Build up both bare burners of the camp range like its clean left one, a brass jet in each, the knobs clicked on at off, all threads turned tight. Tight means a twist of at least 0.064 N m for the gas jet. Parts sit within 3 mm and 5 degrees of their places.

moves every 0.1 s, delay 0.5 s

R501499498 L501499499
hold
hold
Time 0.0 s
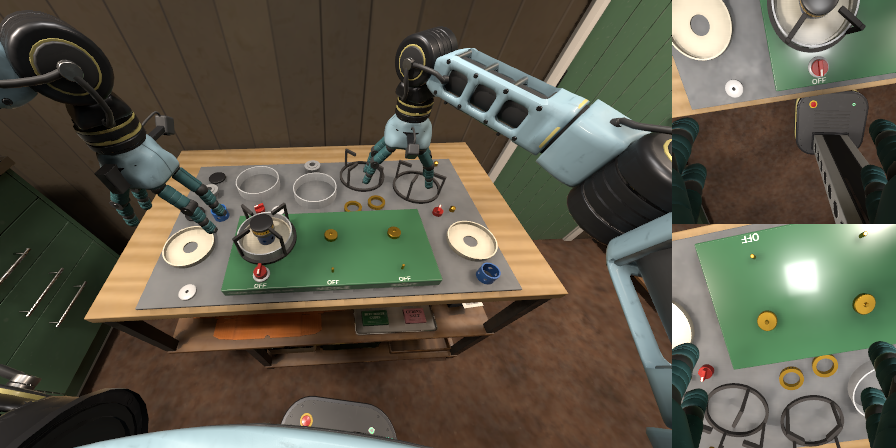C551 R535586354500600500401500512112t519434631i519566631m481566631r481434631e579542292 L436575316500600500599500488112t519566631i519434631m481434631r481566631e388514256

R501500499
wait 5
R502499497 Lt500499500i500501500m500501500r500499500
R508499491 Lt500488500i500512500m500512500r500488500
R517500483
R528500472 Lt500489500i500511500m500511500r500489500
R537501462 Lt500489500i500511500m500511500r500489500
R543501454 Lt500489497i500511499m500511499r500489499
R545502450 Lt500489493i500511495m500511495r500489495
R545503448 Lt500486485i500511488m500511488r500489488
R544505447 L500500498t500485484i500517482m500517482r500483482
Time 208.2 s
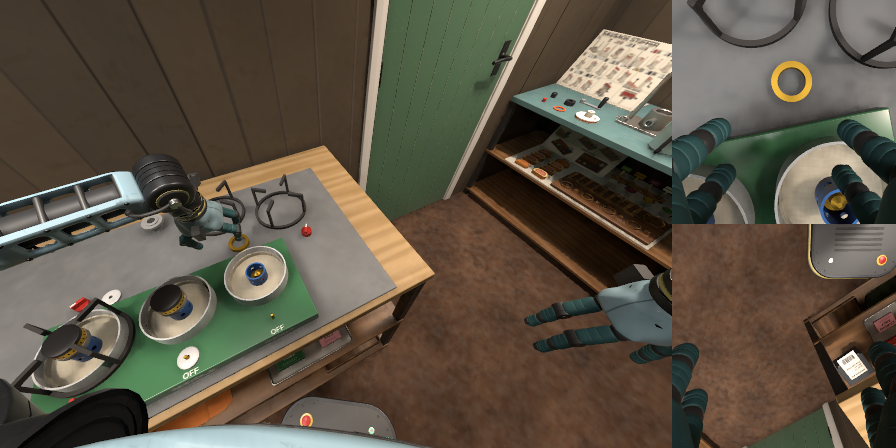C551 R594597274500600499401500512112t519434631i519566631m481566631r481434631e626551205 L427615339492595530596500528072t518544631i519456631m481456631r481544631e380556266

L440508530505495502500
L440508530505495502500
L440508530505495503500e507504518
L441510530505495503500
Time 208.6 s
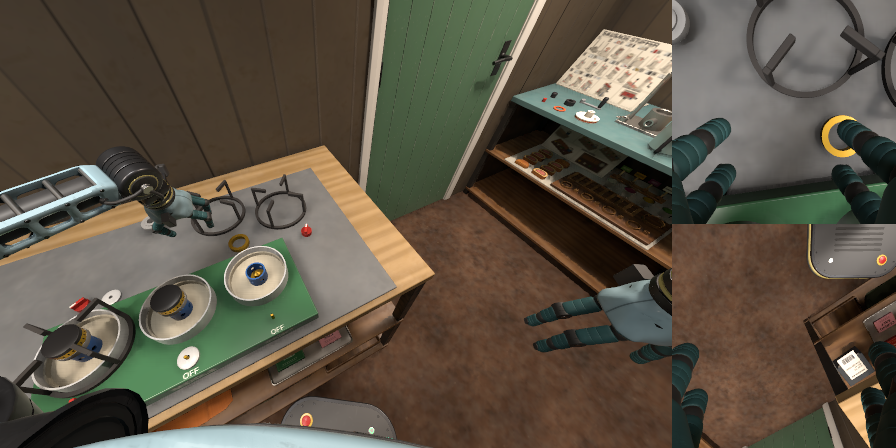C551 R594597274500600499401500512112t519434631i519566631m481566631r481434631e626551205 L406618350488594533594500533072t518544631i519456631m481456631r481544631e379556264

L443512530504495503500
L447517527504495503500
L459522520
L474524513503498502500
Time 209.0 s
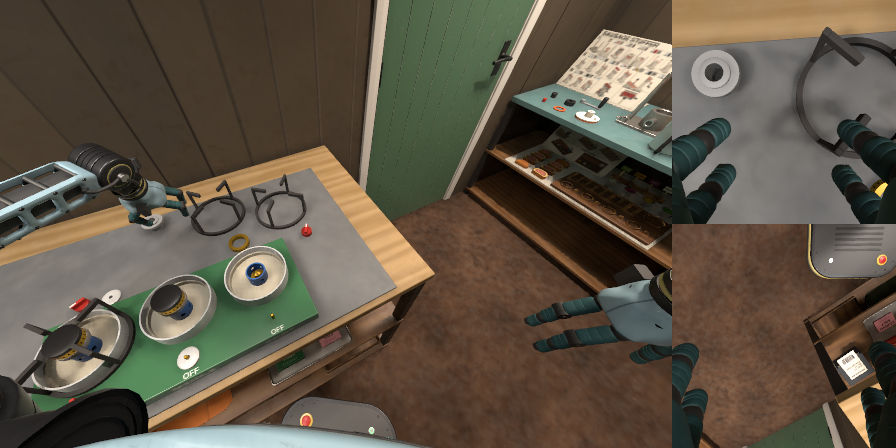C551 R594597274500600499401500512112t519434631i519566631m481566631r481434631e626551205 L384621362485592536592499539072t518544631i519456631m481456631r481544631e381557268

L488517506
L496509502
hold
hold
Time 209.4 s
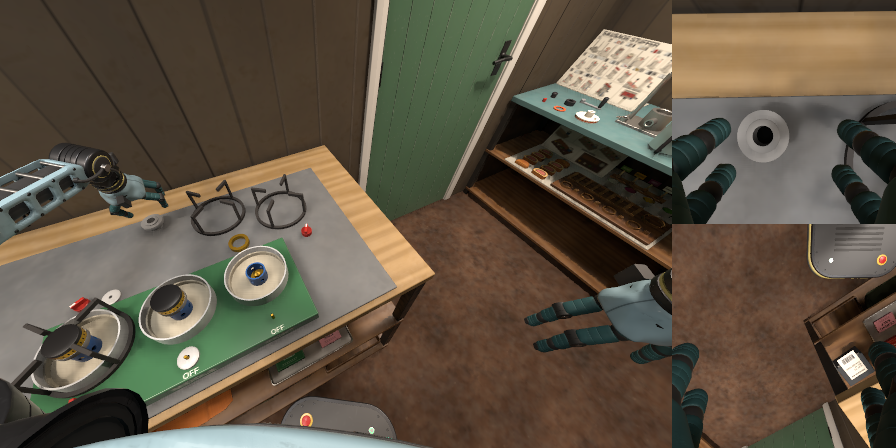C551 R594597274500600500401500512112t519434631i519566631m481566631r481434631e626551205 L364626372481590539590500544072t518544631i519456631m481456631r481544631e386561277

hold
hold
hold
L501499499
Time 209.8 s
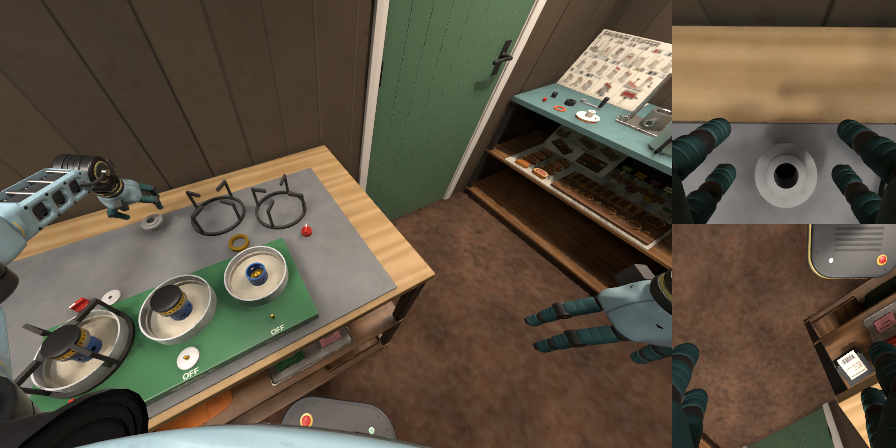C551 R594597274500600499401500512112t519434631i519566631m481566631r481434631e626551204 L359631375480589540589500545072t518544631i519456631m481456631r481544631e389563280

L502499499
hold
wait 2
L502504496
L504509494
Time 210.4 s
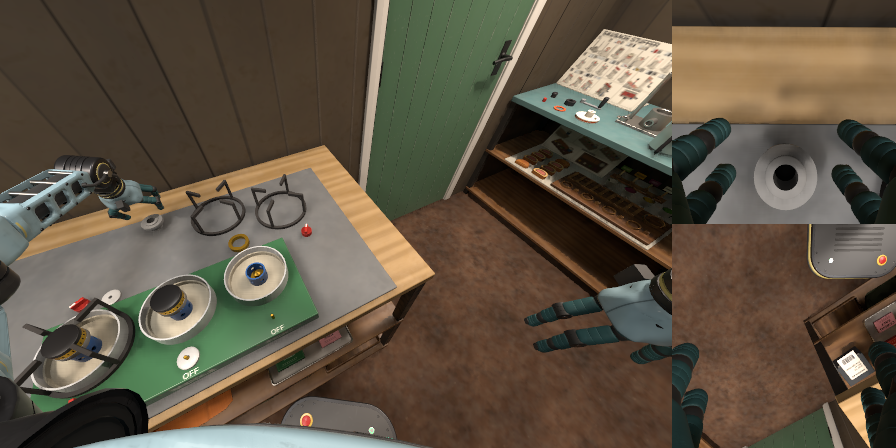C551 R594597274500600499401500512112t519434631i519566631m481566631r481434631e626551205 L359631375479589540589500545072t518544631i519456631m481456631r481544631e389563280

L504516493
L503519495
L501519497
L501515499
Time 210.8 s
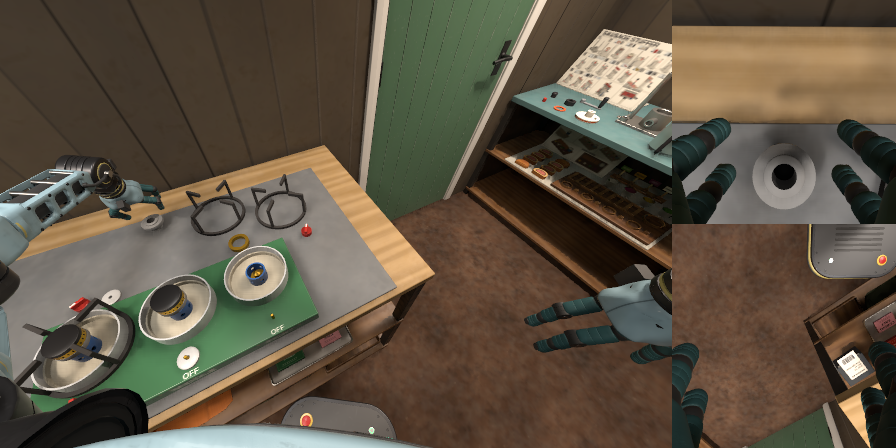C551 R594597274500600499401500512112t519434631i519566631m481566631r481434631e626551205 L360632375479589540589500545072t518544631i519456631m481456631r481544631e389563280

L500508499
L500503499
hold
L501499499t500494500i500506500m500506500r500494500
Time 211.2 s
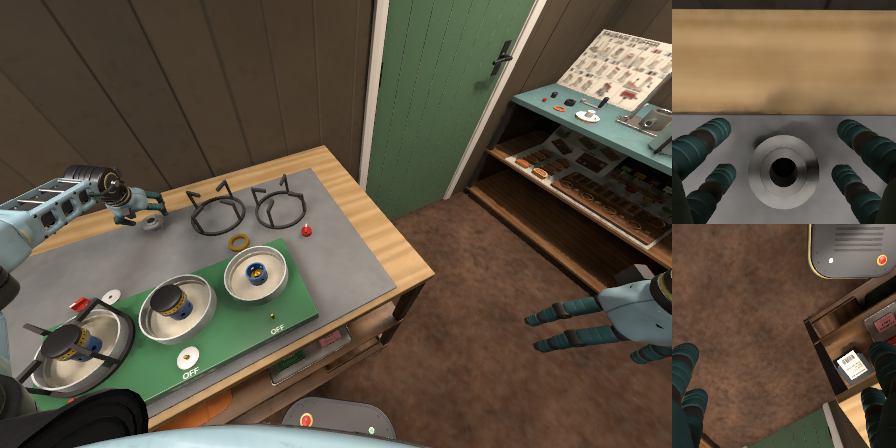C551 R594597274500600499401500512112t519434631i519566631m481566631r481434631e626551205 L361638373479589540589500545072t518544631i519456631m481456631r481544631e389565280

Lt500488500i500512500m500512500r500488500
Lt500488500i500512500m500512500r500488500
Lt500493500i500507500m500507500r500493500
Li500504499m500505499r500495499
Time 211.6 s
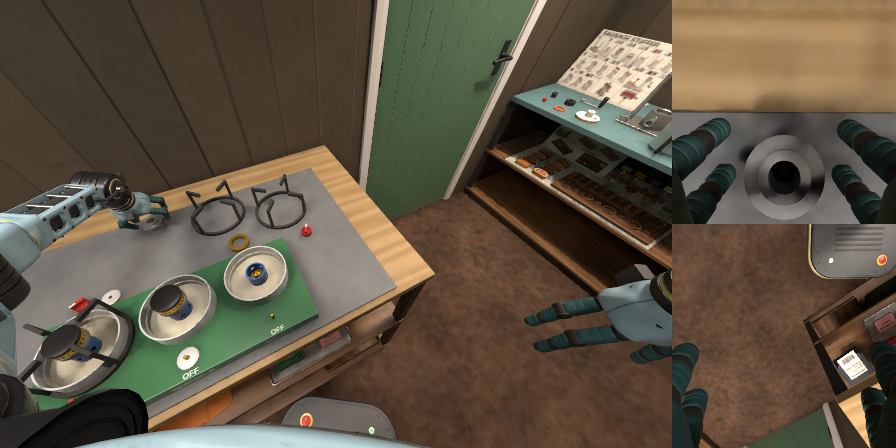C551 R594597274500600499401500512112t519434631i519566631m481566631r481434631e626551205 L361641373479589540589500545072t518544631i519456631m481456631r481544631e390567280

Lt500496499i500509499m500511499r500489499
Lt500492498i500514497m500518497r500483497
hold
Lm500517497
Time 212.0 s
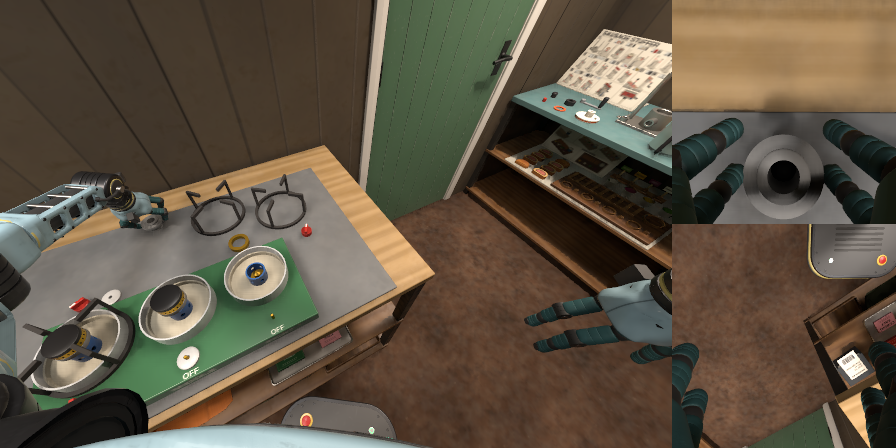C551 R594597274500600499401500512112t519434631i519566631m481566631r481434631e626551205 L361641373479589540589500545049t518532631i519467631m481464631r481535631e390567280

Li500503500
Lt501500500m500516497
Lt500501500i500499500m500515497r500486497
Lt500504502i500491503m500507500r500493500
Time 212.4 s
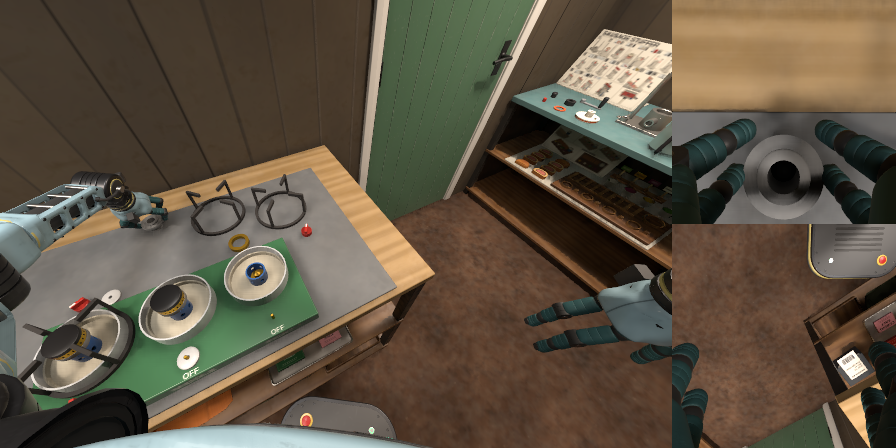C551 R594597274500600499401500512112t519434631i519566631m481566631r481434631e626551205 L361641373479589540589500545031t518526630i519478629m481465631r481534631e390567280

Lm500508500r500492500
L501498499m500510499r500491499
L502489498500499500500m500511499r500489499
L506479496500498500500m500513499r500488499
L517468489500497500500i500499500m500514499r500487499
L531465482500495500500m500515498r500486498
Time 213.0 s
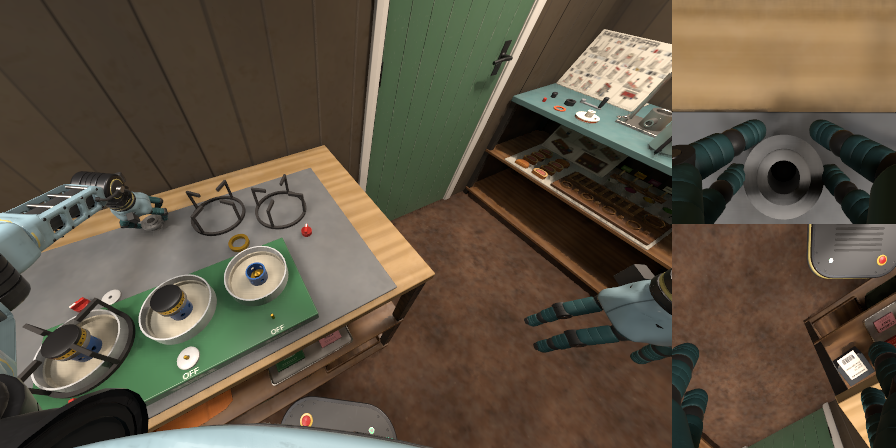C551 R594597274500600499401500512112t519434631i519566631m481566631r481434631e626551205 L361641373479589540589500545033t518527630i519477630m481465631r481535631e390567280

L542466476500493500500m500516498r500484498
L550470472500492500500m500516497r500483497
L553476470499491500500m500517497r500482497
L555480470499491499500m500518496r500481496
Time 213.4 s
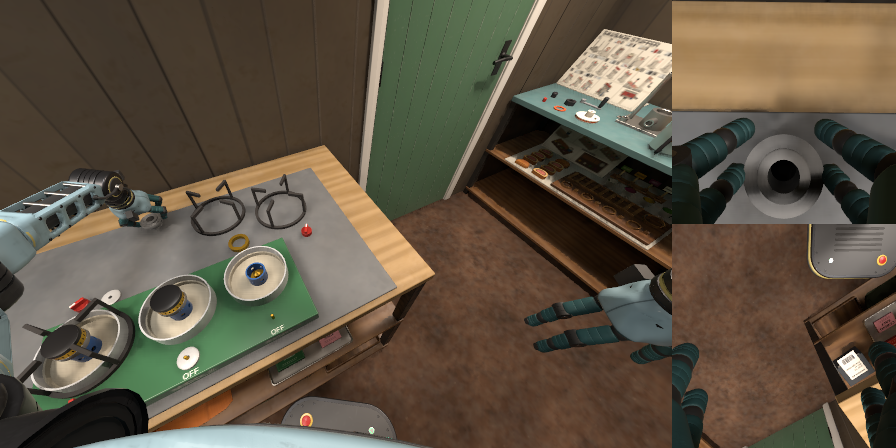C551 R594597274500600499401500512112t519434631i519566631m481566631r481434631e626551204 L362636372479589540588500547040t518528631i519472631m481465632r481535632e387563277

L556482470499491499500m500520496r500480496
L557484469500491499500m500521496r500479496
L557486469499491500500m500521495r500478495
L557487468499490500500m500522495r500477495
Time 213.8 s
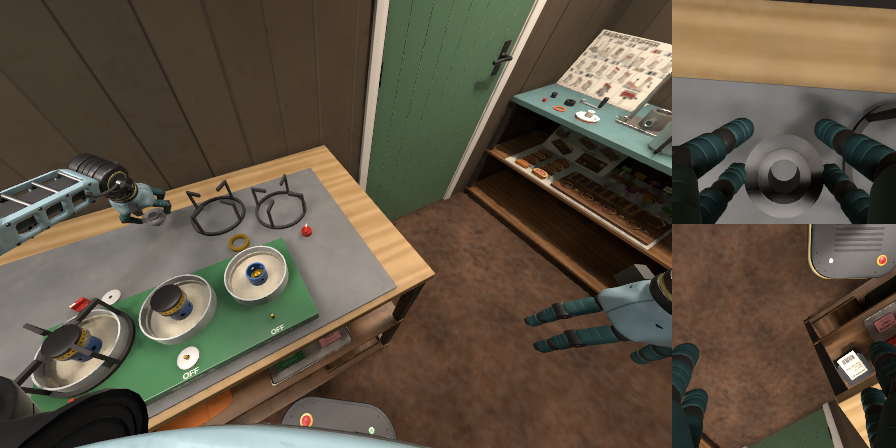C551 R594597274500600499401500512112t519434631i519566631m481566631r481434631e626551205 L377625364475589539584500554040t518528631i519472631m481466632r481535632e381558268

L557489468499490500500m500523494r500476494
L558489468499490499500m500524494r500475494
L558491468499491499500m500525493r500474493e512505523
L558492469499491499500m500526493r500473493e515504528
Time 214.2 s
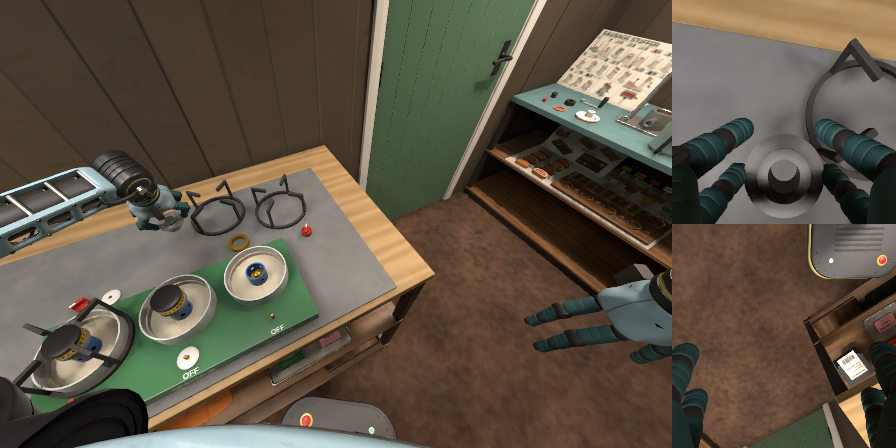C551 R594597274500600499401500512112t519434631i519566631m481566631r481434631e626551205 L396619354471589536578500563041t518528631i519471631m481466632r481534632e380556266

L558494468499490500500m500527492r500472492
L557497468499490500500m500528492r500471492
L556501469499490500500m500529491r500470491
L552507471499491500500r500469491
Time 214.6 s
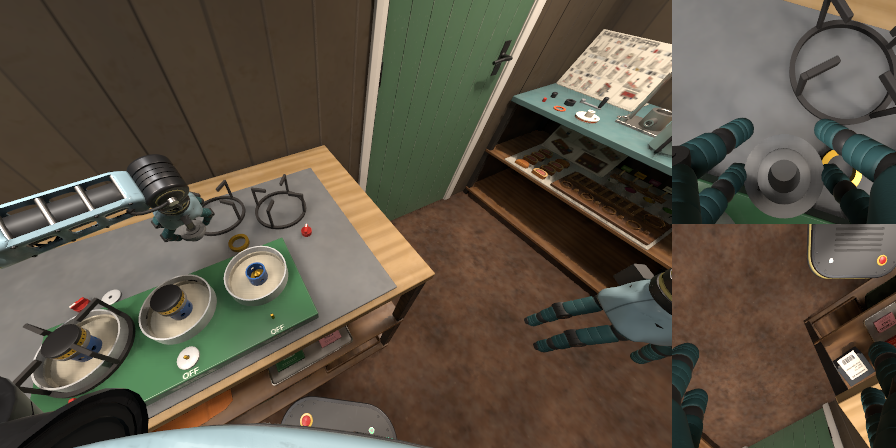C551 R594597274500600499401500512112t519434631i519566631m481566631r481434631e626551205 L416615342467589532570500572041t518528631i519471631m481466632r481534632e382558271

L541514477499493500500m500530490r500469490
L527519484m500531490r500468490
L513515491m500532489r500467489
L505508495500499499500m500533489r500466489
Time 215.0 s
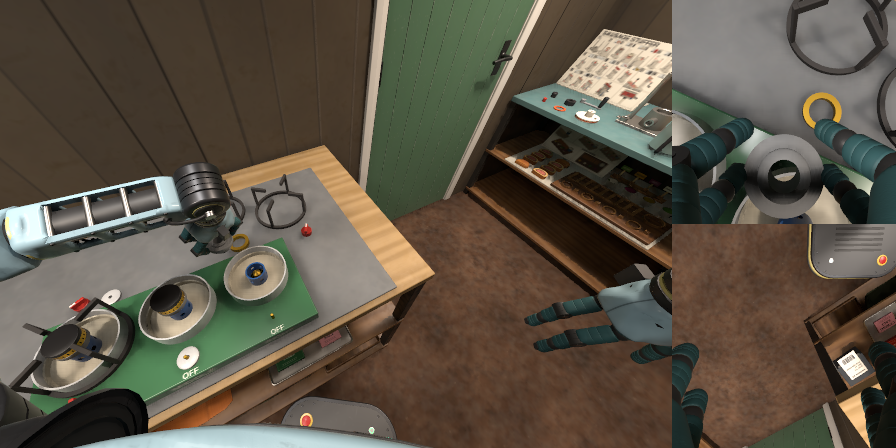C551 R594597274500600499401500512112t519434631i519566631m481566631r481434631e626551205 L436613331464589528561500579040t518528631i519471631m481466632r481534632e390561282

Lr500465488
Lm500534488
Lm500535488r500464487
Lm500536487r500463486
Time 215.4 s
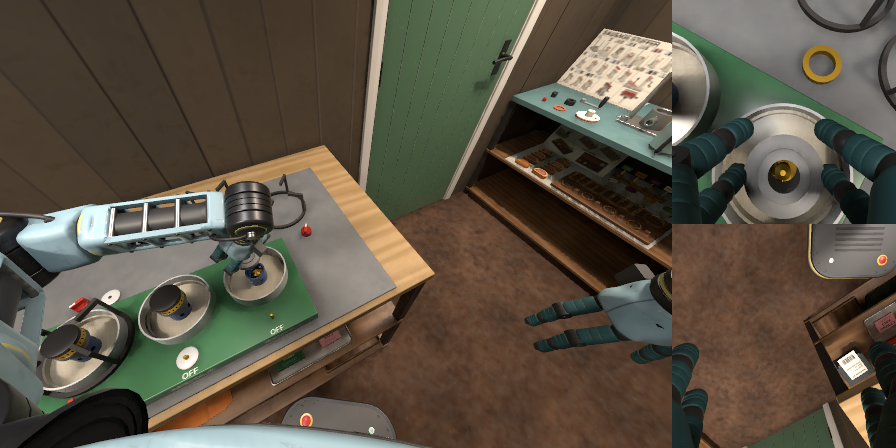C551 R594597274500600499401500512112t519434631i519566631m481566631r481434631e625551205 L450618324461589525555500584040t518528631i519471631m481466631r481534632e397566290

Lm500537487r500462486
L498499499m500538486
Lr500461485
Lm500539486
Lm500540485r500460485
hold
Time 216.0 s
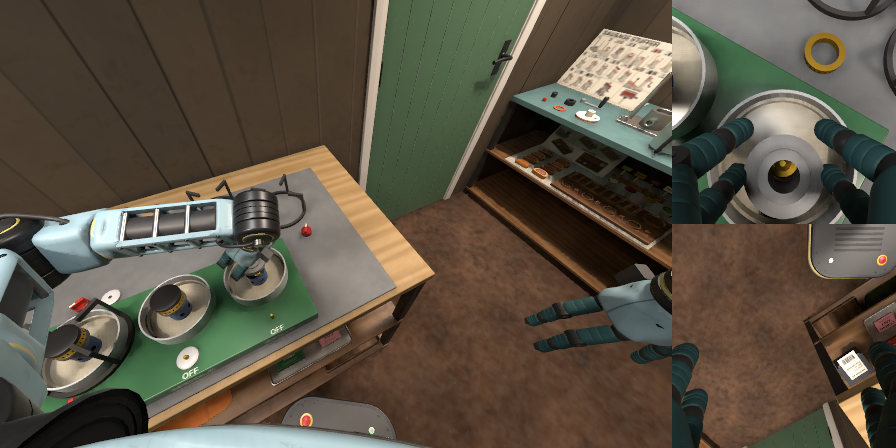C551 R594597274500600499401500512112t519434631i519566631m481566631r481434631e625551205 L451619323462589525554500584040t518528631i519471631m481466631r481534632e398567290

Lm500541485r500459484
Lm500541484r500458484
L499501499m500542484
L499505499
L499509499m500543483r500457483
L499510499
L500510499
L500509499500500500500
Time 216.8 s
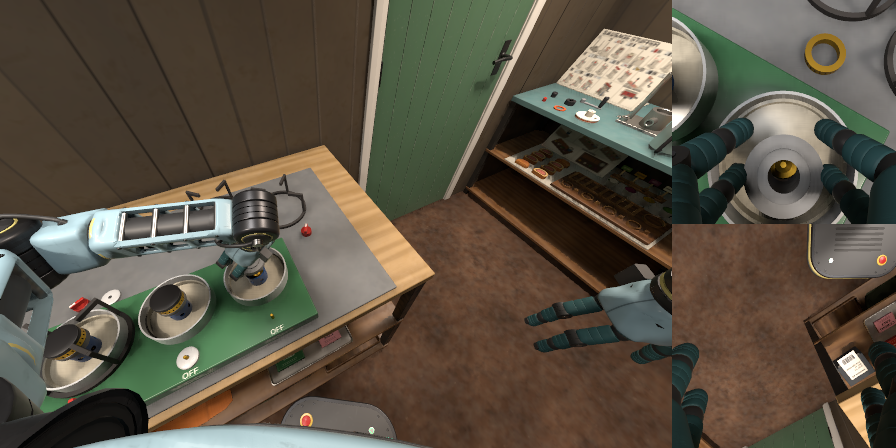C551 R594597274500600499401500512112t519434631i519566631m481566631r481434631e625551205 L450619323462589525554500584040t518528631i519471631m481466631r481534632e398567289

L500506499
L499503499
hold
hold
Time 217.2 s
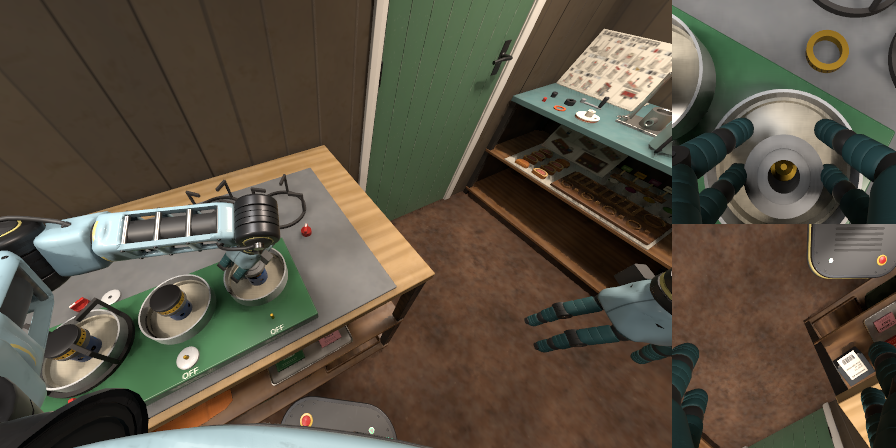C551 R594597274500600499401500512112t519434631i519566631m481566631r481434631e625551205 L450623324462589524554500584040t518528631i519471631m481466631r481534632e398568289

hold
Lt500507500i500493500m500537487r500463487
Lt500519500i500481500m500527493r500473493
Lt500521500i500479500m500521496r500479496
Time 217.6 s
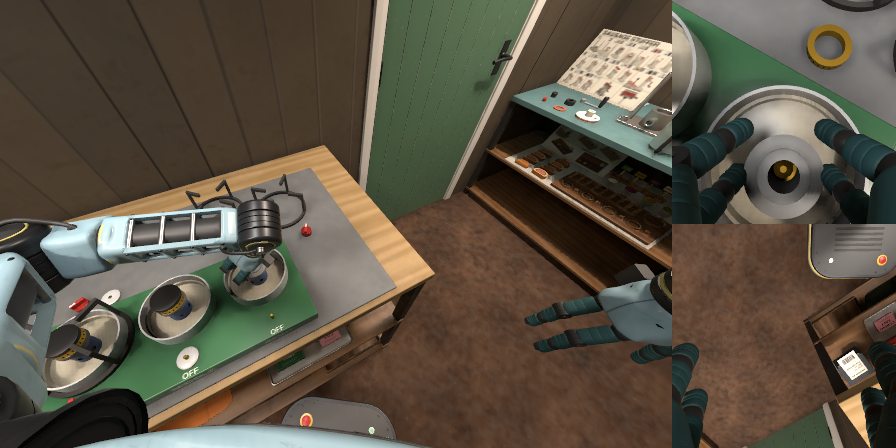C551 R594597274500600499401500512112t519434631i519566631m481566631r481434631e625551205 L450625324462589524554500584040t518528631i519471631m481466631r481534632e398569289

Lm500518497r500482497
Lm500515498r500485498
Lm500512499r500487499
Lm500509499r500490499
Lm500506500r500493500
Lm500503500r500496500
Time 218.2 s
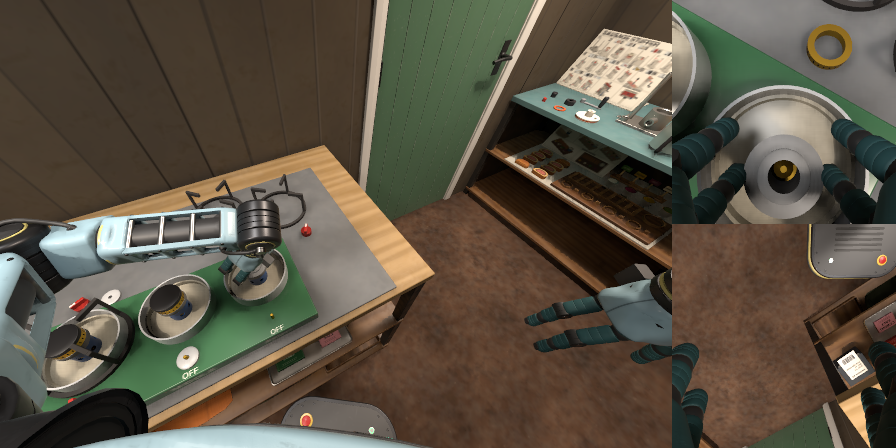C551 R594597274500600499401500512112t519434631i519566631m481566631r481434631e625551205 L450625324462589524554500584075t518547632i519455632m481466632r481534632e398569289

Lm500501501r500499500
Lm500498501r500502500
Lm500495500r500505500
Lm500493500r500507500
Lm500489499r500510500
Lm500489499r500511499
hold
L500498499m500495499
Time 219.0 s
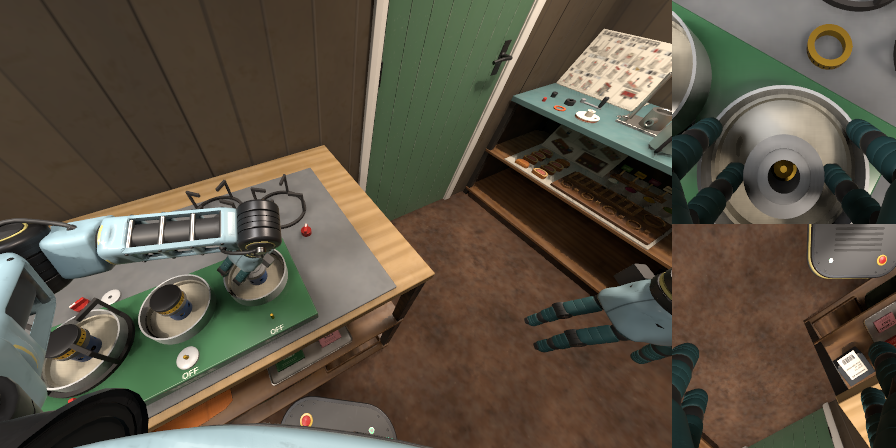C551 R594597274500600499401500512112t519434631i519566631m481566631r481434631e625551205 L450625324462589524554500584084t518550631i519450631m481462633r481538632e398569289

L499488500
L497478502t500496500i500504500m500503500r500496500
L490469511498497498500m500504500
L483470522497495496500t500496500m500504500
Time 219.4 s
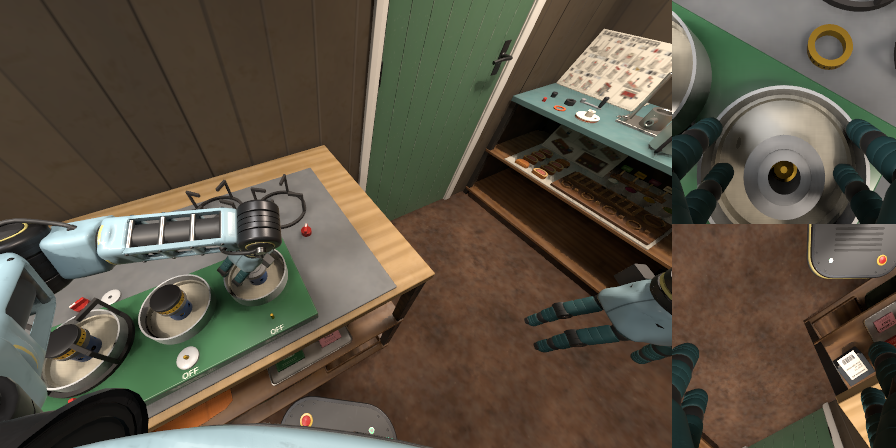C551 R594597274500600499401500512112t519434631i519566631m481566631r481434631e625551205 L450625324462589524554500584084t518550631i519450631m481452632r481548632e398569289

L474486534496492494500t500496500i500504500m500504500r500496500
L467507541497490493500t500499500i500500499m500500499r500499500
L465525544497489493500t500496500i500506500m500506500r500493500
L465534543497489493500t500498500i500502500m500502500r500498500
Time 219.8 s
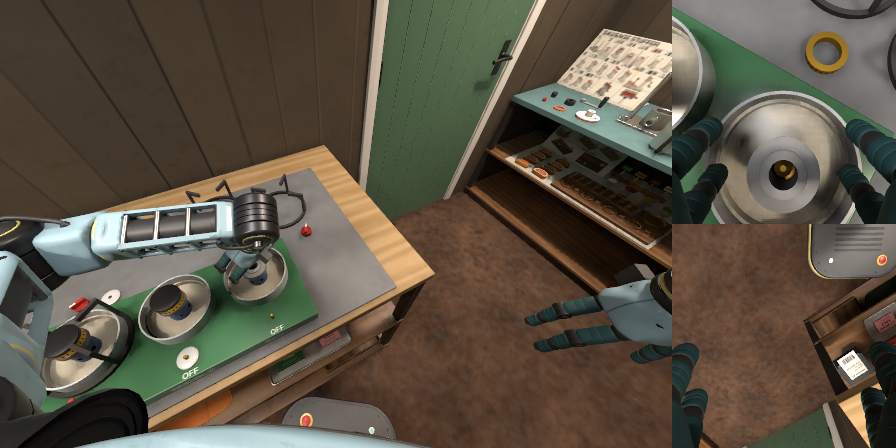C551 R594597274500600499401500512112t519434631i519566631m481566631r481434631e625551205 L449619325462589524553500585079t518547631i519452631m481452631r481547631e397566289

L467537541498490493500t500495500i500508500m500508500r500493500
L470537537499491493500t500500499i500501500m500501500r500501500
L476535529500493494500t500501500i500499500m500499500
L483530520500496496500
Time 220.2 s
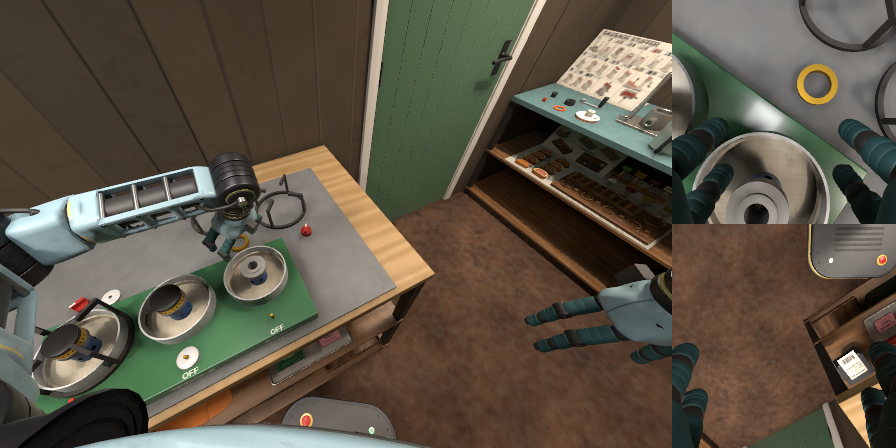C551 R594597274500600499401500512112t519434631i519566631m481566631r481434631e625551205 L439618338467593515543501590073t518545631i519455631m481455631r481544631e394564287

L490519510501498498500
L496509503
hold
hold
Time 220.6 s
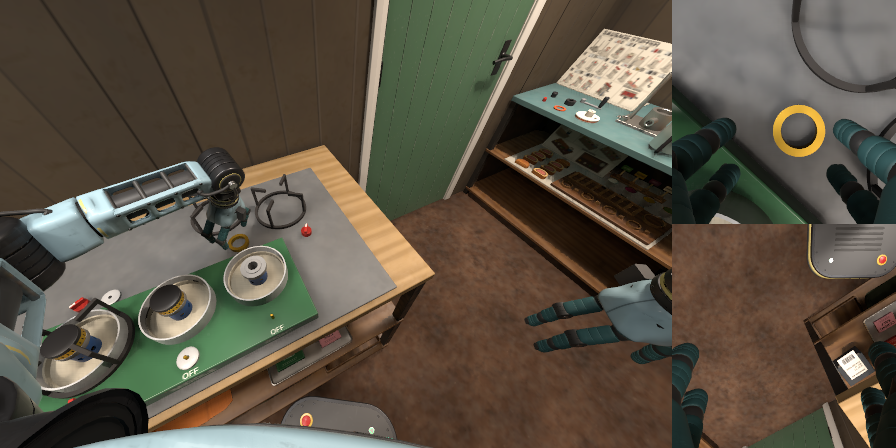C551 R594597274500600499401500512112t519434631i519566631m481566631r481434631e626551204 L429631352474596507532502595067t518542631i519459631m481459631r481541631e397567288

hold
hold
hold
Le500492503
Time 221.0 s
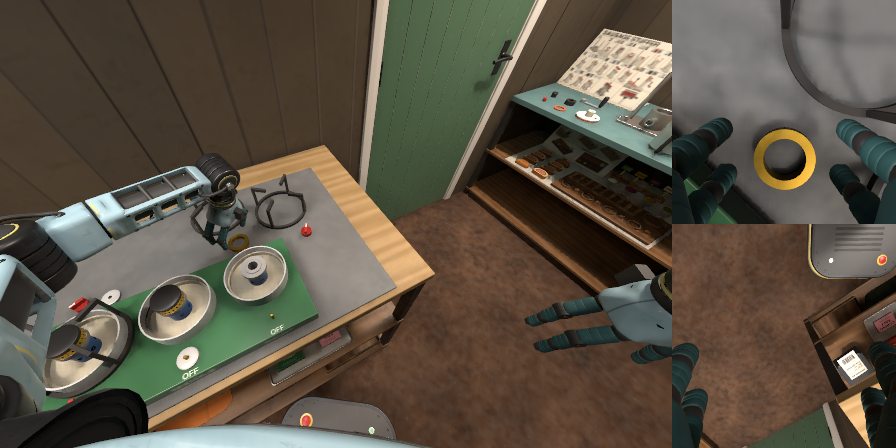C551 R594597274500600499401500512112t519434631i519566631m481566631r481434631e626551204 L426636355475597507530501595070t518543631i519457631m481457631r481542631e397569288

L500499500e501485506
L500499500e501479507
Le502477508
Le502475507
Le504476508
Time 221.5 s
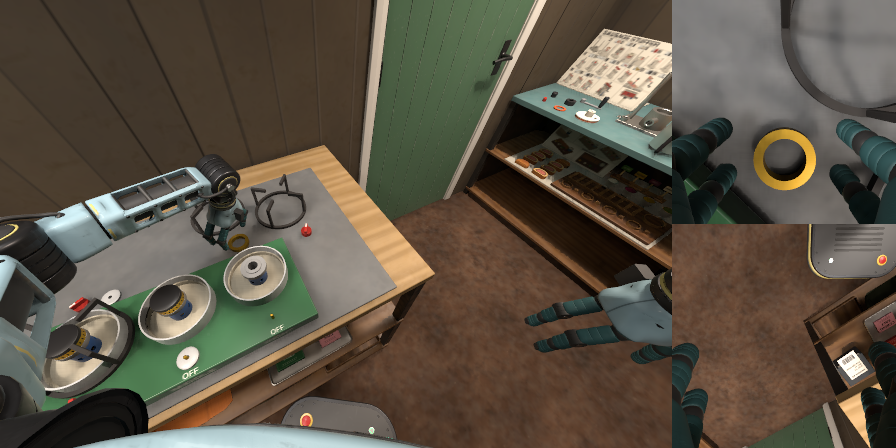C551 R594597274500600499401500512112t519434631i519566631m481566631r481434631e626551205 L427637355475597507531500595070t518543631i519457631m481457631r481542631e397568289

Le506475509
hold
L499499499
hold
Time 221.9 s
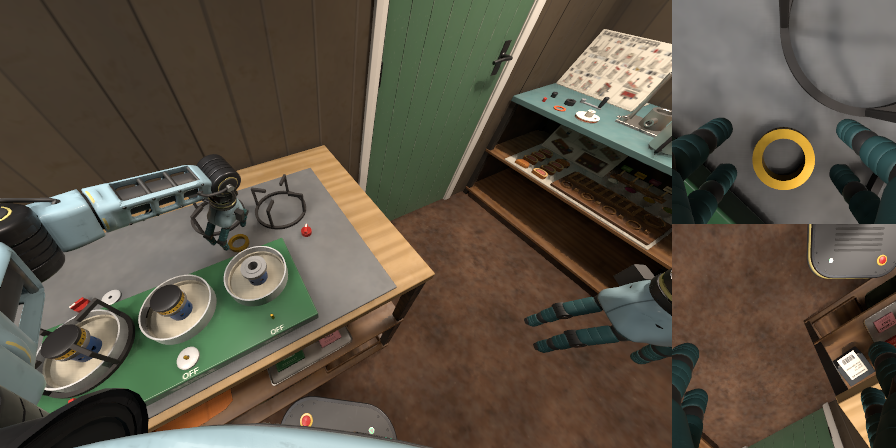C551 R594597274500600499401500512112t519434631i519566631m481566631r481434631e626551205 L427637355475597508531500595070t518543631i519457631m481457631r481542631e398560291

hold
L500509499
L500517499
L500522498e506506504
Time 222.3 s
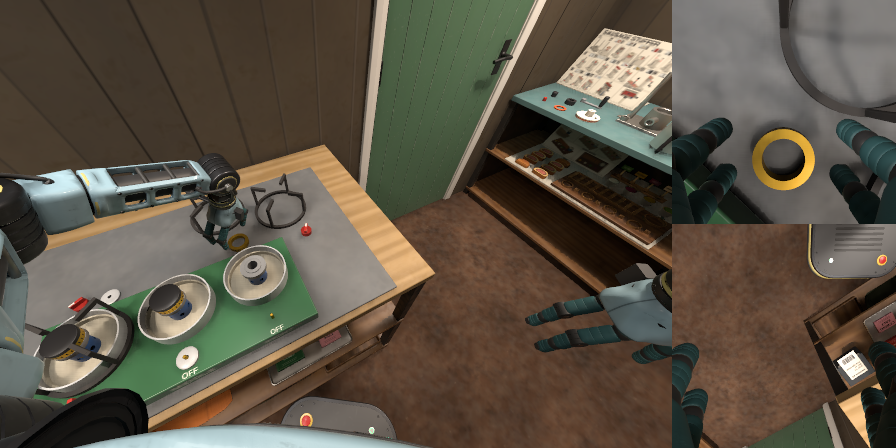C551 R594596274500600499401500512112t519434631i519566631m481566631r481434631e625551205 L426636355475597508531500595070t518543631i519457631m481457631r481542631e399553293

L499521499t500494500i500506500m500506500r500495500
L499514499t500488500i500512500m500512500r500489500
Lr500489500
Li500507500m500507500r500493500
Lt500499499i500503499m500504499r500494499
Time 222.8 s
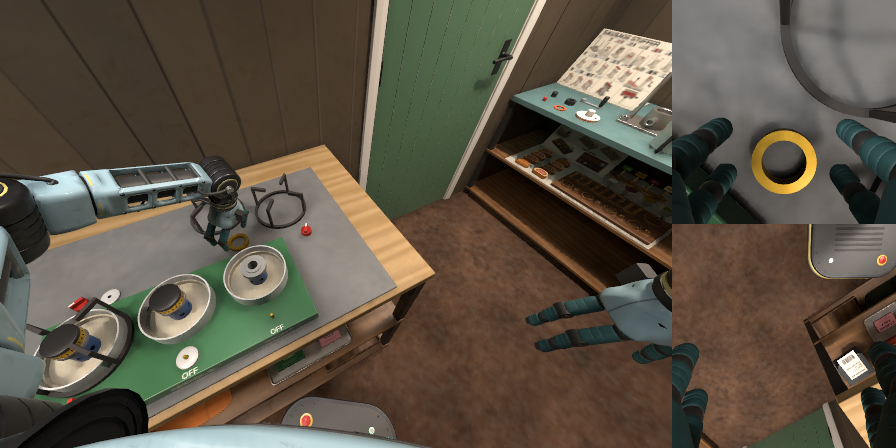C551 R594596274500600499401500512112t519434631i519566631m481566631r481434631e626551205 L427640355475597507531501595070t518543631i519457631m481457631r481542631e400555294

Lt500497499i500508498m500510498r500488498
Lt500493498i500513497m500516497r500482497
Lr500482497
hold
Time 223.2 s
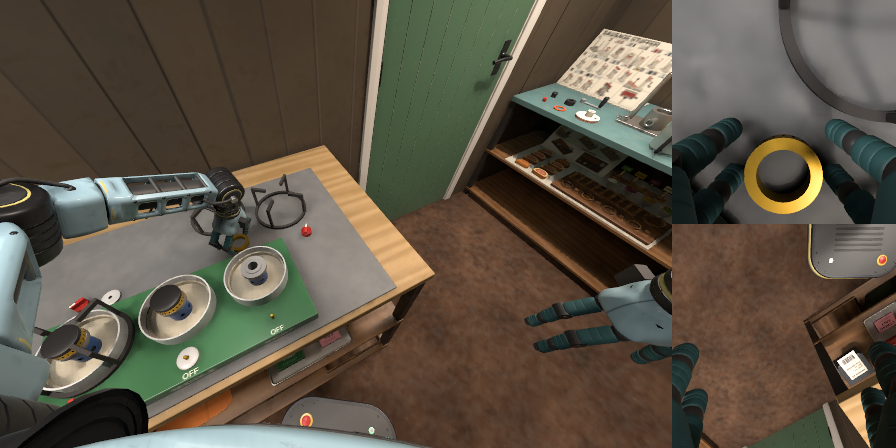C551 R594597274500600499401500512112t519434631i519566631m481566631r481434631e625551205 L426645355475597508531500595050t518533631i519467631m481465631r481537632e401557294

hold
Li500501500
hold
hold
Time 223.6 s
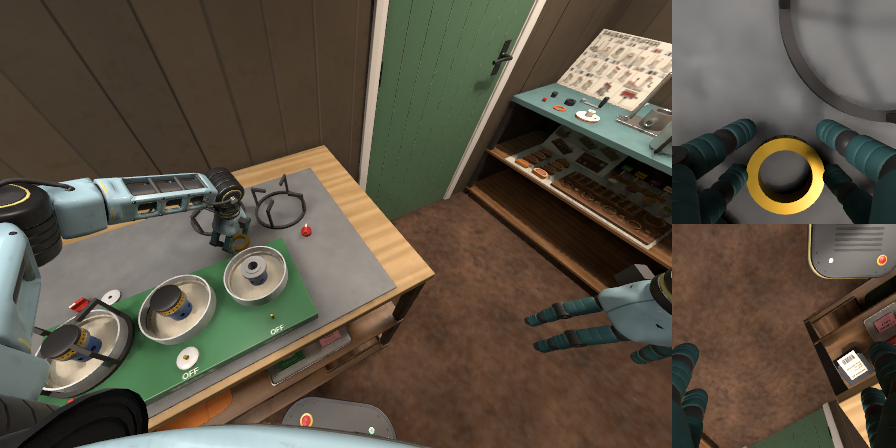C551 R594597274500600499401500512112t519434631i519566631m481566631r481434631e625551205 L426645355475597508531500595032t518526629i519478629m481467631r481536631e401557294

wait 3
L500499498
L500491498
L501480497500499500500
L503466495500497500500
L507457489500493500500
L512453481500488500500
L518454473500483500500
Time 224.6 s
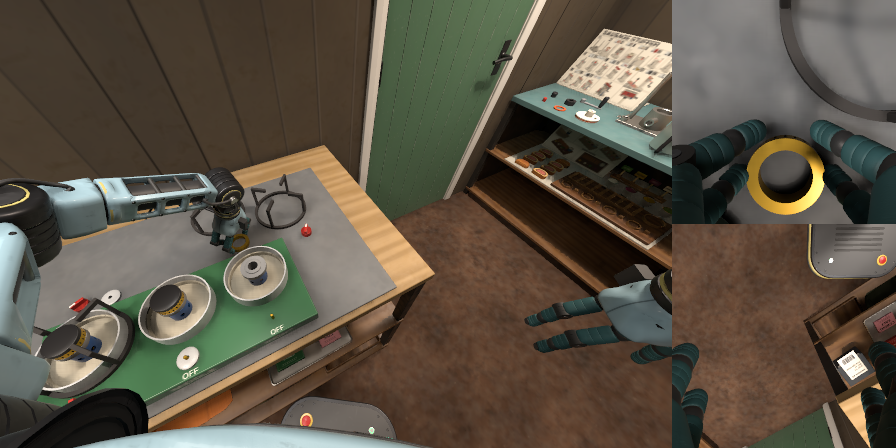C551 R594597274500600499401500512112t519434631i519566631m481566631r481434631e626551204 L427644354475597508531500595028t518525629i519480629m481467631r481536631e401557294

L523460465499478500500
L526466460499474500500
L529473456499471500500e501488500
L530478454499469501500e503491502
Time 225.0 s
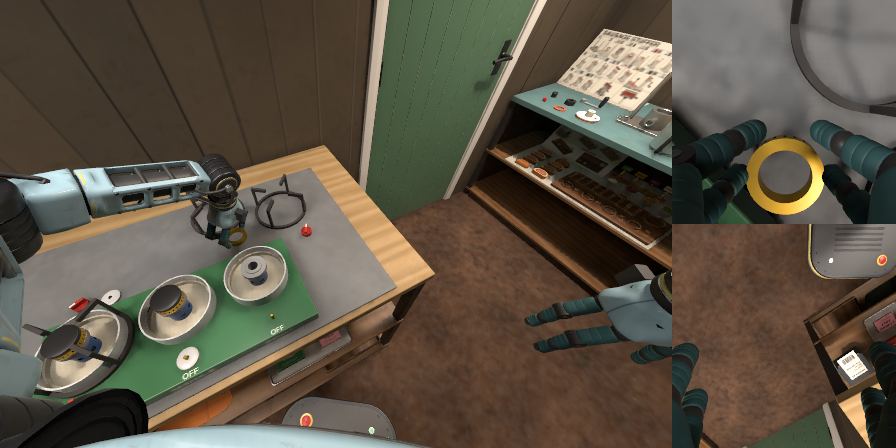C551 R594597274500600499401500512112t519434631i519566631m481566631r481434631e626551204 L429631351475597506523500597028t518525629i519481629m481467631r481536631e397552291

L530484453499469500500e504494503
L528491455499471500500
L522502464498478500500
L514511476498485500500
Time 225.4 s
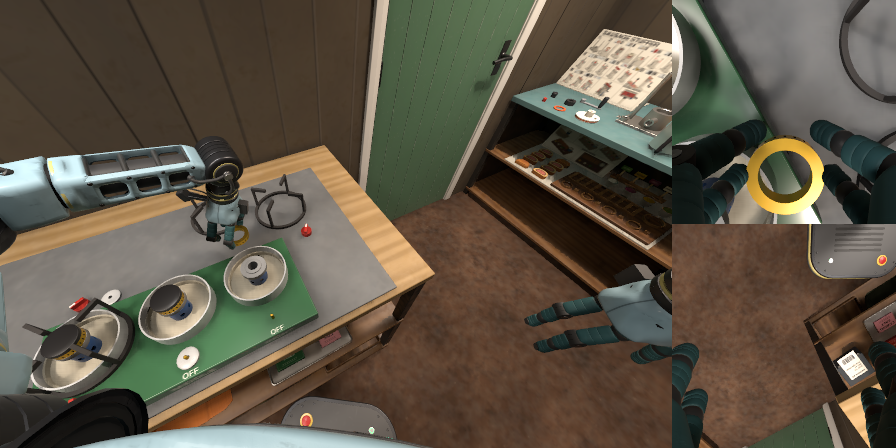C551 R594597274500600499401500512112t519434631i519566631m481566631r481434631e626551205 L438618338474597499494499600028t518525629i519481629m481467631r481536631e395547290

L507511487499492500500
hold
L501502497500499499500
hold
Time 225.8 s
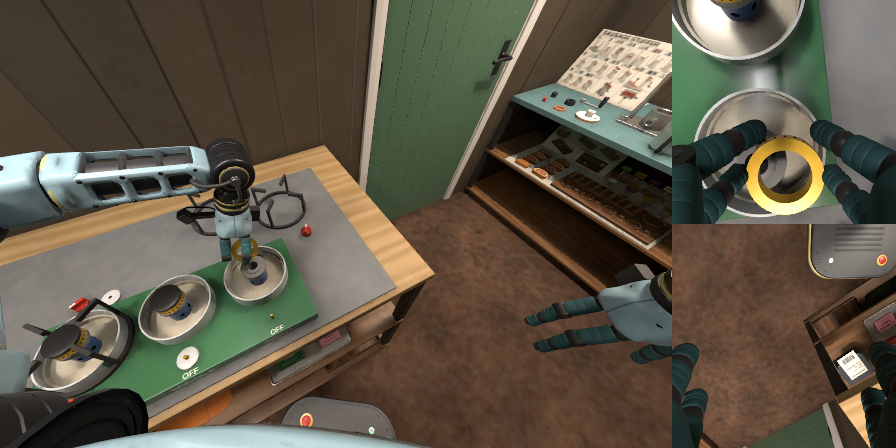C551 R594597274500600499401500512112t519434631i519566631m481566631r481434631e625551205 L447615323476597491461499592028t518525629i519481629m481467631r481536631e396546290

hold
hold
L499504500
L499509500
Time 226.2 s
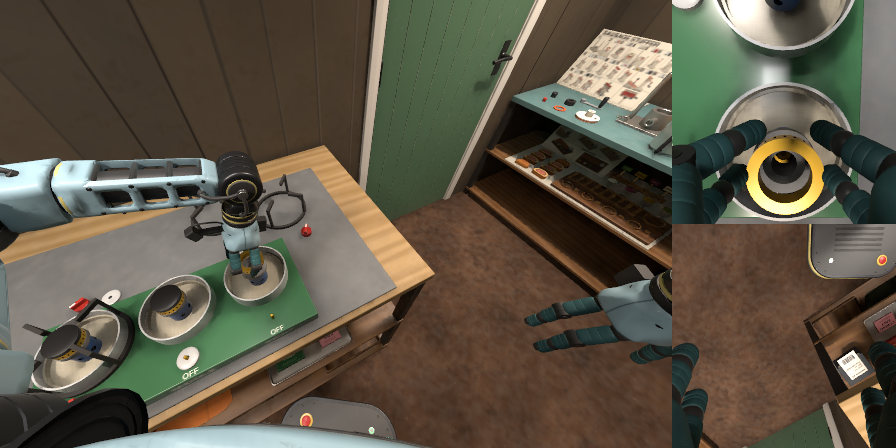C551 R594597274500600499401500512112t519434631i519566631m481566631r481434631e625551205 L449618319476596488455500589028t518525629i519481629m481467631r481536631e397547291

L499510500
L499508499
L499505499
L500504499
L500502499
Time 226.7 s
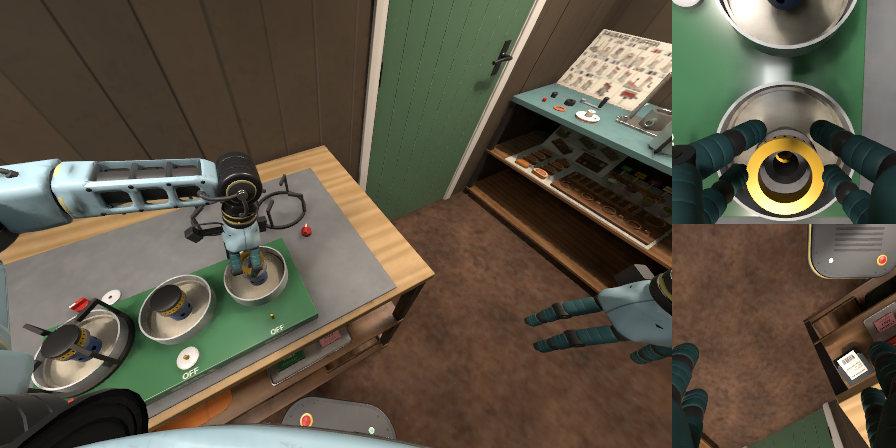C551 R594597274500600499401500512112t519434631i519566631m481566631r481434631e625551205 L449619320477597488455500589028t518525629i519481629m481467631r481536631e397548291

hold
hold
hold
hold
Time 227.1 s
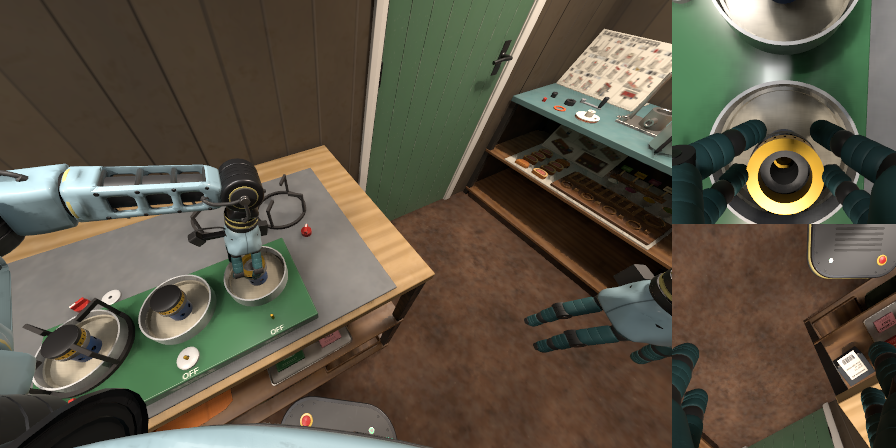C551 R594597274500600499401500512112t519434631i519566631m481566631r481434631e625551205 L449622320477597488455500589028t518525629i519481629m481467631r481536631e397549291

Lt500506501i500493502m500507499r500491499
Lt500517502i500480503m500494500r500504500
Lt500523502i500471502m500485500r500513500
Lt500519501i500475501m500483500r500515500
Lm500487500
Lm500494500r500506500
Lr500502500
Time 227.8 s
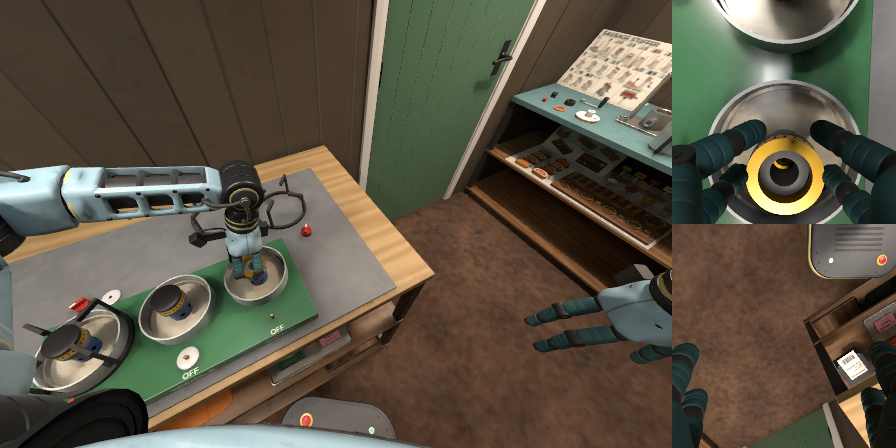C551 R594597274500600499401500512112t519434631i519566631m481566631r481434631e626551205 L449622320477597488455500589034t518528630i519478629m481466631r481536631e397549291

L499498499i500499500
L499493499
L499486500500499499500
L500480507500496499500
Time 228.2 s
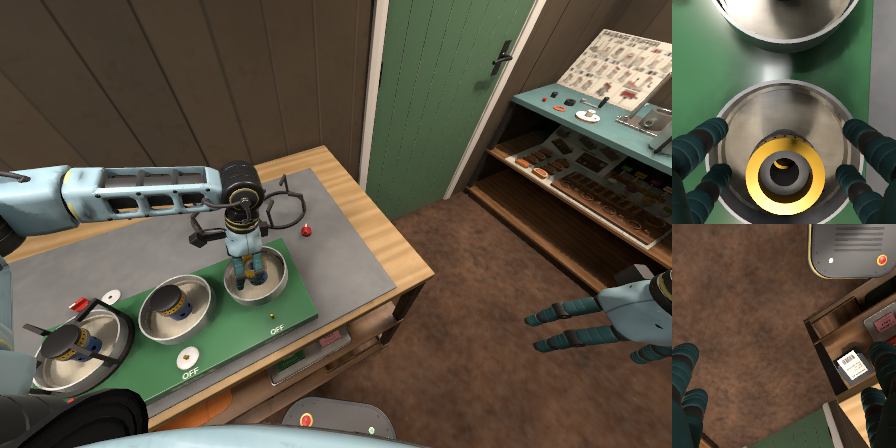C551 R594597274500600499401500512112t519434631i519566631m481566631r481434631e625551205 L449622320477597488455500589082t518549631i519451631m481451631r481549631e397549291

L501477516501491498500t500495500i500505500m500505500r500495500
L502480529502485497500t500489500i500511500m500511500r500489500
L502485538503481495500t500489500i500511500m500511500r500489500
L502491544504478495500t500489500i500511500m500511500r500489500
